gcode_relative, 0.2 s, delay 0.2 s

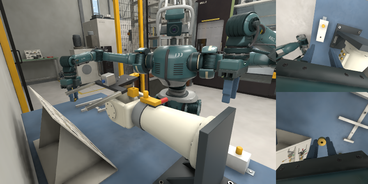R 483 -432 133, 2 0 -100, -98 -21 -2, 25. L 446 317 243, 0 -1 -100, 95 -31 0, 44. Base. Camera 969 290 417, -81 -49 -32, -50 86 -4

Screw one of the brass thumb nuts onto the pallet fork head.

T1 G91 G1 X-31.0 Y5.5 Z34.6 A0.2 B0.3 C8.5 S0.1
